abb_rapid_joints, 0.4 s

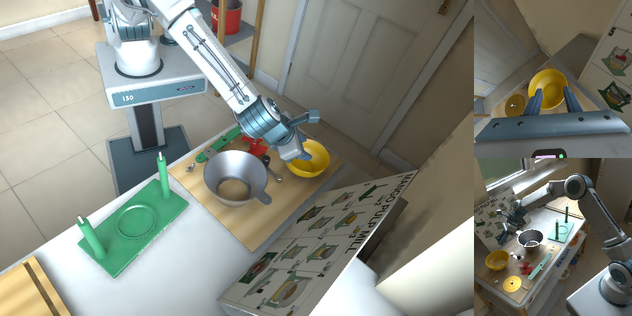R joints 3 49 30 82 32 46 100, 631 317 151, -2 71 -70, 96 -19 -23, 42. Torso joints 480. Base. Camera 1032 -101 724, -57 32 -76, 39 92 9
MoveAbsJ [3.0,48.8,29.5,82.3,32.2,45.5,100.4], vmax, fine, tool0;
g_MoveTo 42.0;
Set_torso [479.6];
Set_base [0.0,0.0,0.0];

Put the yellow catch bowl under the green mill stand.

MoveAbsJ [-6.8,56.1,23.8,66.5,27.3,52.1,109.0], vmax, fine, tool0;
g_MoveTo 45.0;
